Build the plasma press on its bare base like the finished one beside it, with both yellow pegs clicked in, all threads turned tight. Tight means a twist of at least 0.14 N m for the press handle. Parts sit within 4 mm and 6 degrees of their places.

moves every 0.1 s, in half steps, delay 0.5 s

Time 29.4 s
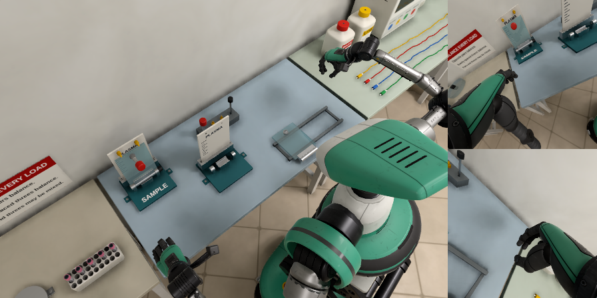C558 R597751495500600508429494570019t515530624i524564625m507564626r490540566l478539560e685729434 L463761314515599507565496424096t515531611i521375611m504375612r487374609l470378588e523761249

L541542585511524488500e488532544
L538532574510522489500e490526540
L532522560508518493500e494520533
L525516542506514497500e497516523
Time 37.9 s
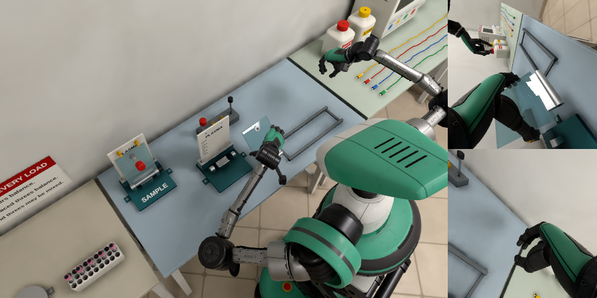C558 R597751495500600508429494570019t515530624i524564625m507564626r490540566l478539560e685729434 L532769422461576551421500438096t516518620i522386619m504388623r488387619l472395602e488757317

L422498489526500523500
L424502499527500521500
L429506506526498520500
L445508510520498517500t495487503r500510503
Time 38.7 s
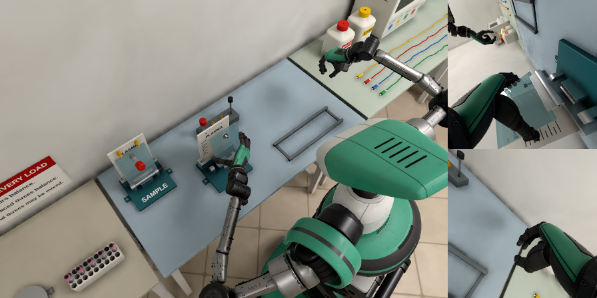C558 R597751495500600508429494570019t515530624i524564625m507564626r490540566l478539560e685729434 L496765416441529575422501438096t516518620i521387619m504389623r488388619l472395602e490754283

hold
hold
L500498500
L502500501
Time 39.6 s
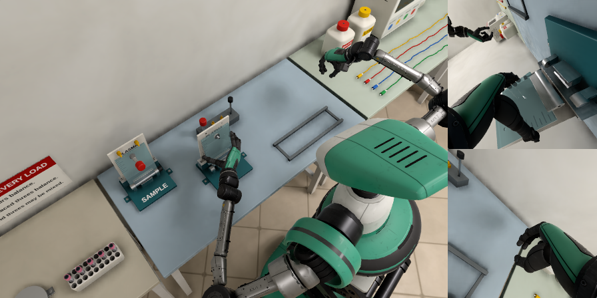C558 R597751495500600508429494570019t515530624i524564625m507564626r490540566l478539560e685729434 L489766418438517577422500437096t515519620i522387619m504389623r488388620l472395602e492757282

L500504500
L500504500
L501504498
L499504497t496487503i499507502m500509502
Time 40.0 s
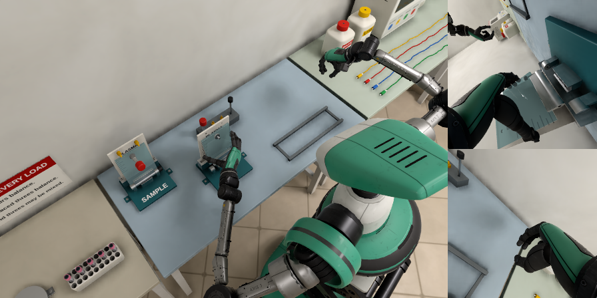C558 R597751495500600508429494570019t515530624i524564625m507564626r490540566l478539560e685729434 L489768419439517577422504437096t515519620i522387619m504389623r488388620l472395602e493760283

L497504496
L499504497
L502506501499500502500
L503508504496502503500
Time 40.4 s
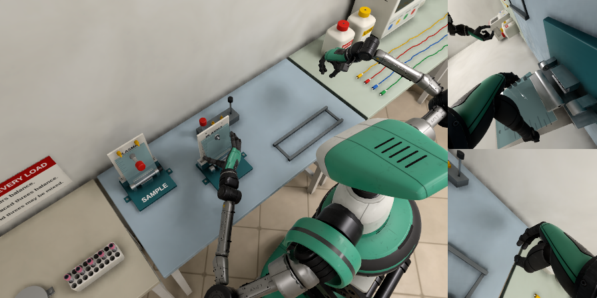C558 R597751495500600508429494570019t515530624i524564625m507564626r490540566l478539560e685729434 L489769419439517577422504437096t515519620i522387619m504389623r488388620l472395602e493761283

L503508504494502503500
L501506503494500503500
L501508503495500502500
L501508503494502499500
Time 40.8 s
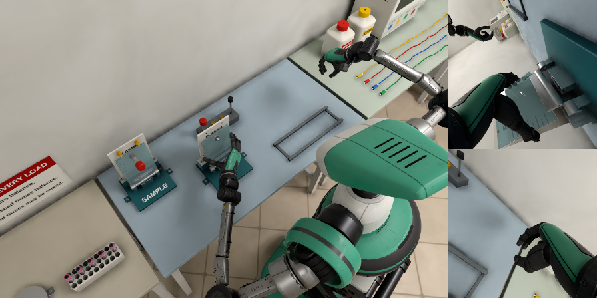C558 R597751495500600508429494570019t515530624i524564625m507564626r490540566l478539560e685729434 L489770419439517577422504437096t516519620i521387619m504389623r488389620l472395602e493761282

L499508502
L499508502496500498500
L500508500497500496500
L500506500497500496500
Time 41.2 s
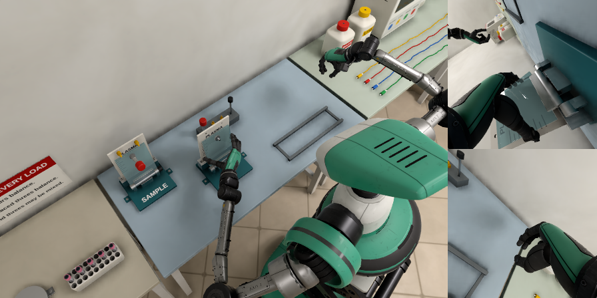C558 R597751495500600508429494570019t515530624i524564625m507564626r490540566l478539560e685729434 L489772419439519577422500438096t516519620i521387619m504389623r488389620l472395602e492760284

L500506500i500507503r501511503
hold
hold
L500498500
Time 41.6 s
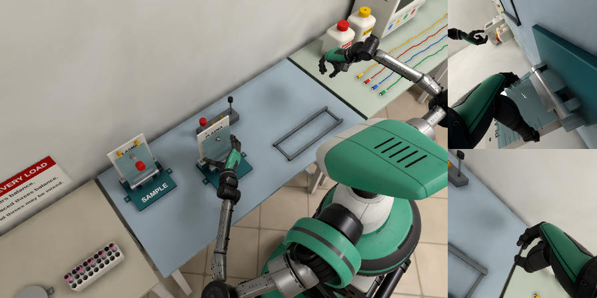C558 R597751495500600508429494570019t515530624i524564625m507564626r490540566l478539560e685729434 L489774420440522577421499438096t516519620i521387619m504389623r488389620l472395602e491759285

hold
L500500500
Lt498488503
L500498500
hold
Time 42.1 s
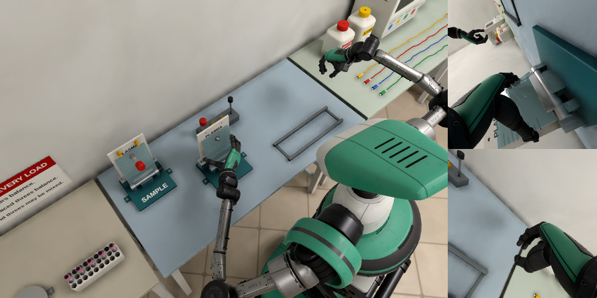C558 R597751495500600508429494570019t515530624i524564625m507564626r490540566l478539560e685729434 L489775420440524577421500439096t514519620i521387619m504389623r487389620l472395602e491758285

hold
hold
R500498500500502500500t500497500i500502500m500502499 Lt497490502i500506502m500508501r501510503
R500498500500504500500t500492500i500508500m500508499 L501500498t499496501i500503501m500503501r500504501l500499500
Rt500487500i500513500m500513500 Lt500501500i500499500m500499500r500499500
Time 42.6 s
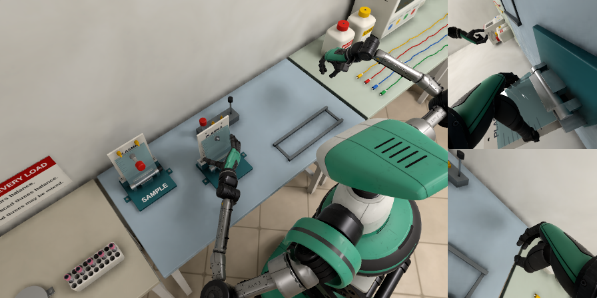C558 R597751495500600508429494570019t515530624i524564625m507564626r490540566l478539560e685729434 L489775420440524577421499439096t515519620i521387619m504389623r487389620l472395602e491758285

L501500498t500501499i500499499m500499499r500499499l500499499
L507498490t500502499i500499499m500499499r500499499l500498499
L515492481498500499500t500502498i500498498m500498498r500498498l500497498
L518480469t500504498i500495497m500495497r500495497l500495497
L518466457t500507495i500492495m500489492r500491493l500491492
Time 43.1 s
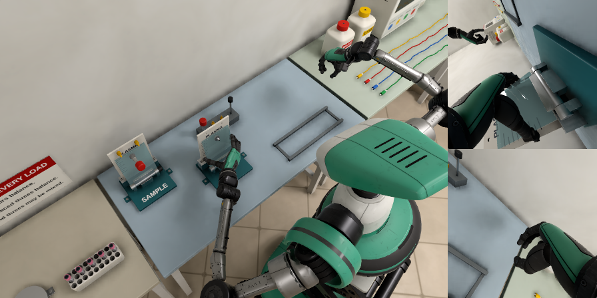C558 R597751495500600508430494572029t515525624i524569625m507569625r490540566l478539560e684729434 L489775420440524577421499439096t516519619i521386619m504389623r487388619l472395602e491758285

L505448442t497505497i500495497m500492494r500493495l500491493
L490434429i500498499m500496497
L476428424t500500499i500501501l499495496
L471432426m500501500
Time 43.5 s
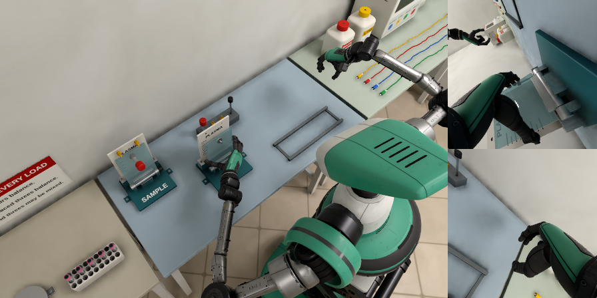C558 R597751495500600508430495572046t515517624i524577625m507577625r490540566l478539560e684729434 L491774418440524576421499439096t516522618i521385618m504387622r487386618l472392600e491758283

L472446440
L476458456
L476466463t501500500
R500500500 L476468463
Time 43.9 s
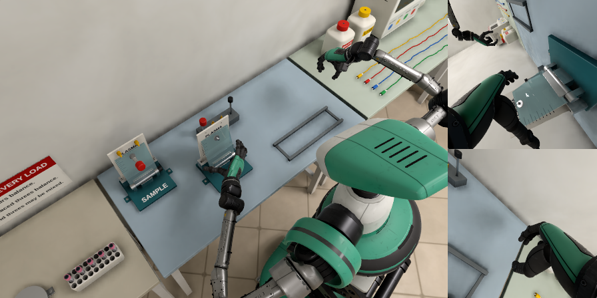C558 R597751495500600508430494572046t515516624i524577625m507577625r490540566l478539560e684729434 L491762404440525576421499439096t513528614i521378614m504377615r487378612l472384593e492747271

L477466458
L476462456e533484467
L475460458
L470456450
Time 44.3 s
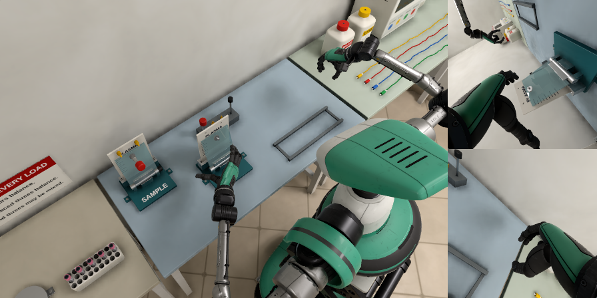C558 R597751495500600508430494572046t515516624i524577625m507577625r490540566l478539560e684729434 L486751392440525576421499439096t514528614i521379615m504378615r487378612l472383592e498730258

L461448437
L454440429501500498500
L453438426
L452440428
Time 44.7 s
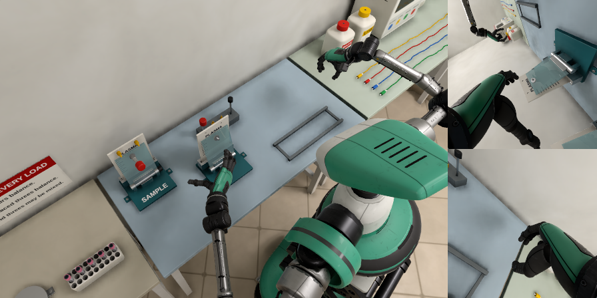C558 R597751495500600508430494572046t515516624i524577625m507577625r490540566l478539560e684729434 L480744383440525576421499438096t515527614i521379615m504378615r487378612l472383592e506725251

L452444432500500500500
L458454442
L469464455
L482476470
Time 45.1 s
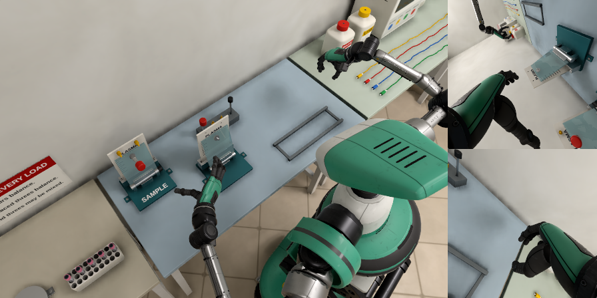C558 R597751495500600508430494572046t515516624i524577625m507577625r490540566l478539560e684729434 L471732369440525576421499438096t515527614i521379615m504378615r487378612l472383592e515724244

hold
L498498499
hold
hold
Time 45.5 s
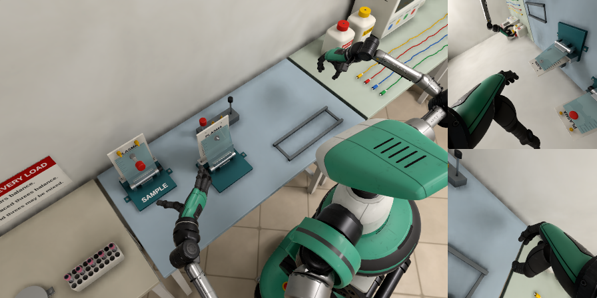C558 R597751495500600508430494572046t515516624i524577625m507577625r490540566l478539560e684729434 L462721356440525576421499439096t515527614i521379615m504378615r487378612l472383592e520725241

R496500498499500502500
R484498492495500506500
R462494482486500518500
R436488471475500530500
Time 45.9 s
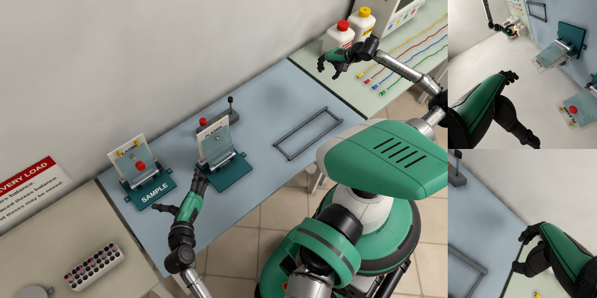C558 R597751495500600508430494572046t515516624i524577625m507577625r490540566l478539560e684729434 L460719353440525576421499438096t515527614i521379615m504378615r487378612l472383592e521725241

R412480456465500541500
R395468441454502548500
R385454431440504554500
R381436426426506559500
R384418428415508559500
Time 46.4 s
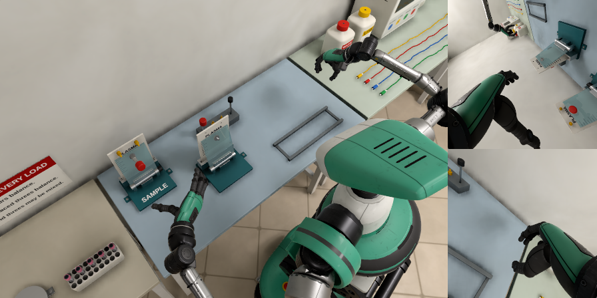C558 R593750493494600503431494572046t515516624i524577625m507577625r490540566l478539560e684729435 L460719353440525576421499438096t515527614i521379615m504378615r487378612l472383592e521725241

R393404437406512555500
R402396449400512549500
R417396465396512543500
R430404484396512536500
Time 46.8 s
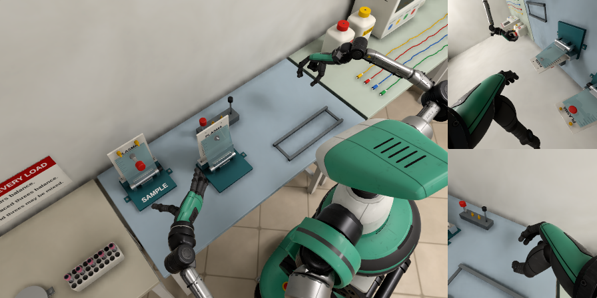C558 R570743480461587471434495575046t515516624i524577625m507577625r490540566l478539560e679728441 L460719353440525576421499438096t515527614i521379615m504378615r487378612l472383592e521725241

R441416501401512530500
R452432511410510521500e467492521
R459450517422506516500e470490518
R468466517437506512500e476492512
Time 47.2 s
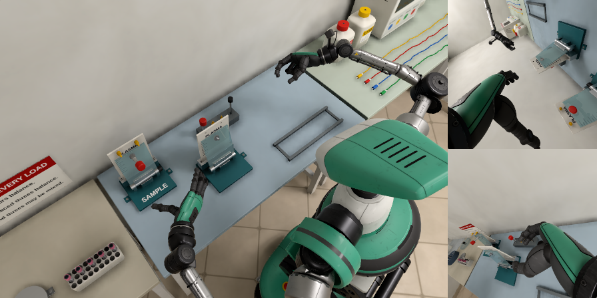C558 R545721465432530433436521574046t515516624i524577625m507577625r490540566l478539560e670726449 L460719353440525576421499438096t515527614i521379615m504378615r487378612l472383592e521725241

R478480516454504505500
R488488510474502502500
R495496504490502502500
hold
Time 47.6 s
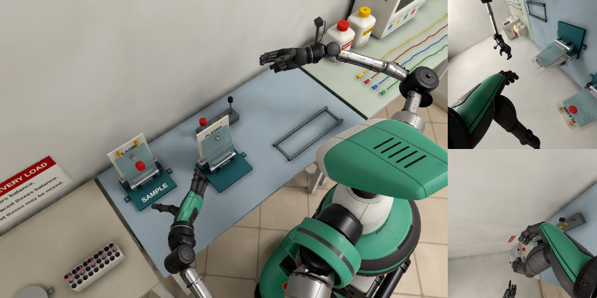C558 R532700464427466441433554551046t515516624i524577625m507577625r490540566l478539560e662725454 L460719353440525576421499438096t515527614i521379615m504378615r487378612l472383592e521725241

hold
R503498499500500500500
R500498500497500501500
R494494503487500502500
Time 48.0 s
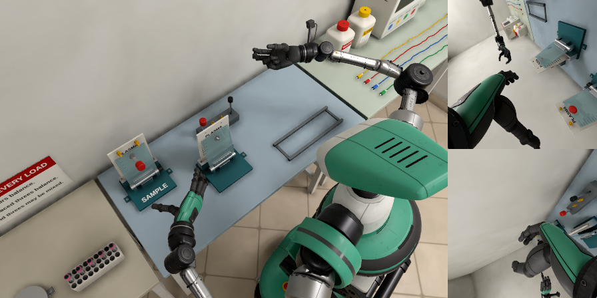C558 R527694468428443459431565531046t515516624i524577625m507577625r490540566l478539560e658723456 L460719353440525576421499438096t515527614i521379615m504378615r487378612l472383592e521724240

R486492509473502504500
R478490516458504503500
R469492520444504504500
R464496526430506504500
R458510532417508499500
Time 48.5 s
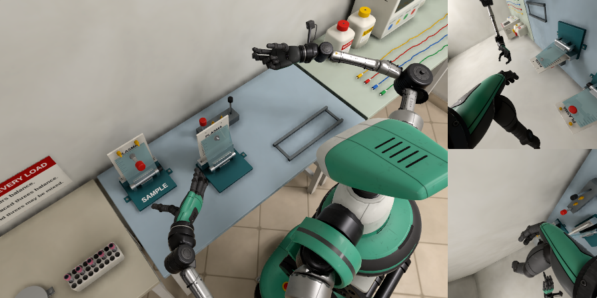C558 R527694468428443460431565531046t515516624i524577625m507577625r490540566l478539560e658723456 L460719353440525576421499438096t515527614i521379615m504378615r487378612l472383592e521724240

R453526534407508497500
R449546532402510494500
R449568525396514488500e456488511
R451586513391516484500
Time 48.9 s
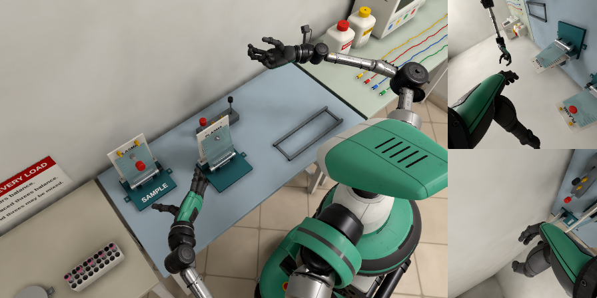C558 R522692472430431481429569511046t515516624i524577625m507577625r490540566l478539560e654723458 L460719353440525576421499438096t515527614i521379615m504378615r487378612l472383592e521724240

R452610497389518476500
R463614481395520472500
R475616462400520471500
R487612452406522469500e456488502
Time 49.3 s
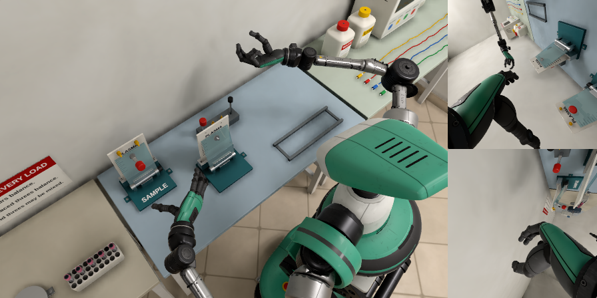C558 R512697482429437532429564469046t515516624i524577625m507577625r490540566l478539560e645721460 L460719353440525576421499438096t515527614i521379615m504378615r487378612l472383592e521724240

R495596453413526468500e457486500
R502574458421532470500e462484498
R506558463430534475500e465486498
R508538468443530479500e472486497
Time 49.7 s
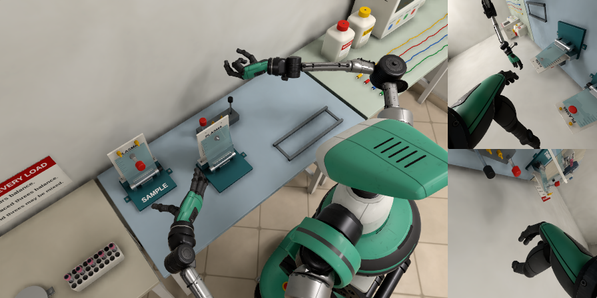C558 R502721483431493572430535437046t515516624i524577625m507577625r490540566l478539560e635719462 L460719353440525576421499438096t515527614i521379615m504378615r487378612l472383592e521725241

R508526475456522484500e481488497
R507514483473514491500
R504506493488508494500
hold
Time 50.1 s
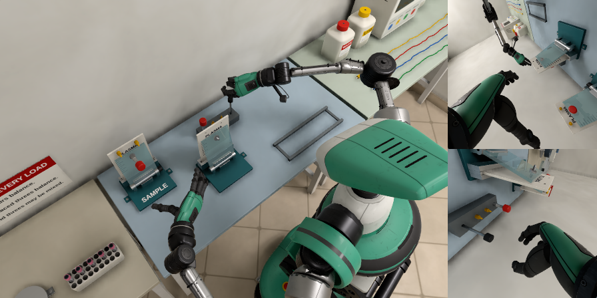C558 R501746473452555568422508438046t515516624i524577625m507577625r490540566l478539560e625716462 L460719353440525576421499438096t515527614i521379615m504378615r487378612l472383592e521725241

hold
hold
R500498500
hold
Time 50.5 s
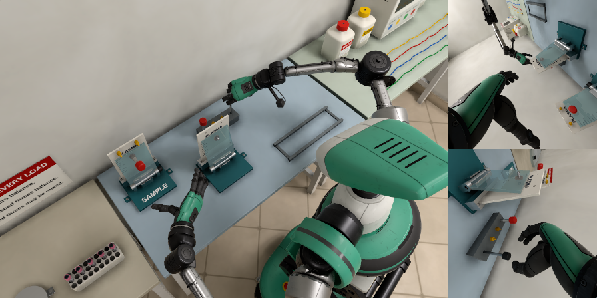C558 R503753467471580552413499451046t515516624i524577625m507577625r490540566l478539560e621714462 L460719353440525576421499438096t515527614i521379615m504378615r487378612l472383592e521724240

R500496500
hold
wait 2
R494518511501500503500
R490536524
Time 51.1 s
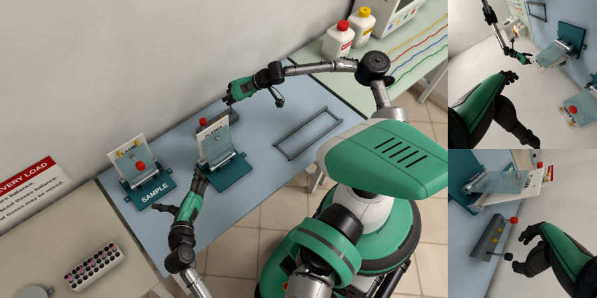C558 R504753467472582551412500452046t515516624i524577625m507577625r490540566l478539560e621714462 L460719353440525576421499438096t515527614i521379615m504378615r487378612l472383592e521724241

R486544531
R487542529
R488538523
R491528518
R494520512
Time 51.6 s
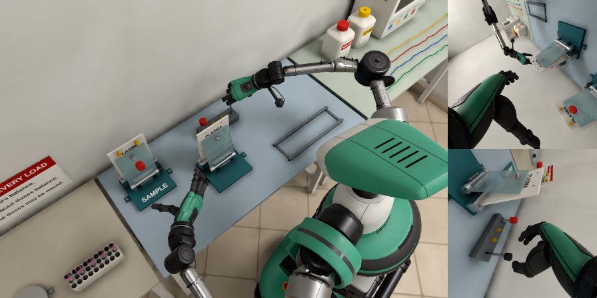C558 R503754468472581551412499452046t515516624i524577625m507577625r490540566l478539560e620714462 L460719353440525576421499438096t515527614i521379615m504378615r487378612l472383592e521724241

R497514510
hold
hold
hold
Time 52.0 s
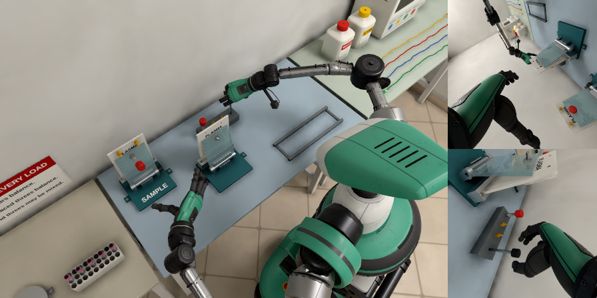C558 R500763474472581551412499452046t515516624i524577625m507577625r490540566l478539560e618718462 L460719353440525576421499438096t515527614i521379615m504378615r487378612l472383592e521724241

Rt500505500i500495500m500495500
hold
R500500500t500505500i500495500m500495500
Rt500504500i500496500m500495500
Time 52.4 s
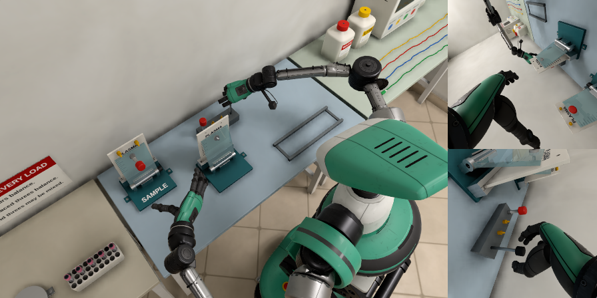C558 R499767476472581551412499452046t515516624i524577625m507577625r490540566l478539560e616720462 L460719353440525576421499438096t515527614i521379615m504378615r487378612l472383592e521724240

Ri500496500m500495500
Rt500503500i500496500m500495500
Rt500503500i500496500m500495500
Rt500503500i500496500m500495500
Rt500504500i500496500m500495500
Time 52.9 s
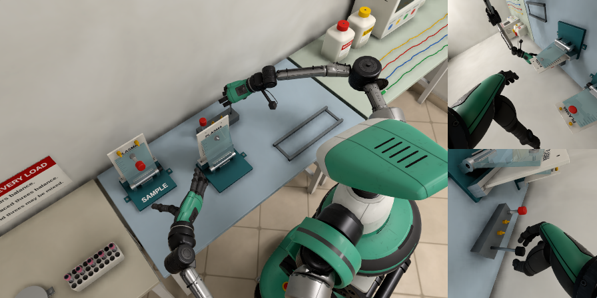C558 R499767476471581551412499452036t515521624i524572625m507572625r490540566l478539560e616720462 L460719353440525576421499438096t515527614i521379615m504378615r487378612l472383592e521724240

Rt500504500i500496500m500495500
Rt500504500i500496500m500495500
Rt500504500i500495500m500495500
Rt500499500i500495500m500499500
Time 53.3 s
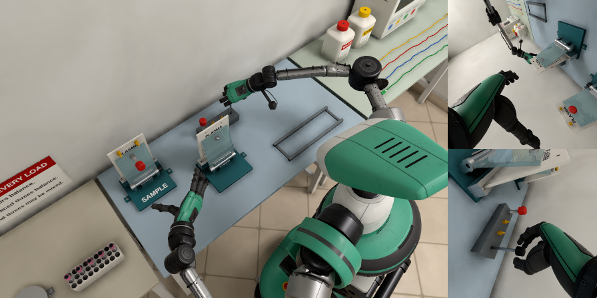C558 R499767476472581551412499452027t515525624i524567625m507566625r490540566l478539560e616720462 L460719353440525576421499438096t515527614i521379615m504378615r487378612l472383592e521724241

Rt500505499i499499500m500498499
Rt501514496i499496498m499494497r500500497l501500498
Rt502521494i498494497m499492496
R500494500t501518494i499492497r500500497l501500497
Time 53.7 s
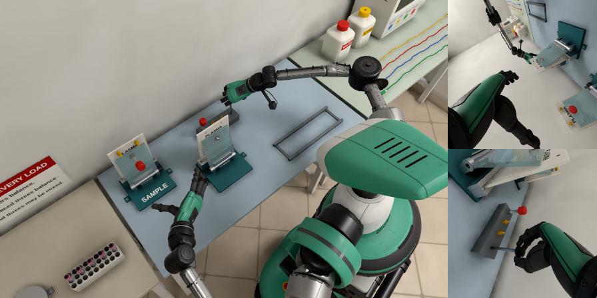C558 R499767476472581551412499452018t515528624i524562625m507560626r490540566l478539560e616720462 L460719353440525576421499438096t515527614i521379615m504378615r487378612l472383592e521724241

R500484500t501518495i499490497m500490496r500500497
R498474499r500500497l501500497e501486498
R501468498t501518494i498490497r500500497e501482498
R501466498t501520493m499490495r500500497l500500498
